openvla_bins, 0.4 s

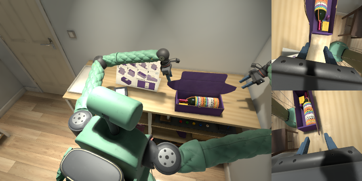R 775 -46 1116, -51 52 68, 18 -71 68, 50. L 260 -96 1166, 37 69 62, -31 72 -62, 49. Base. Camera 1902, -7 -67 -74

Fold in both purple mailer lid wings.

129 128 128 130 130 129 117 138 116 139 123 117 111 113 128 128 128
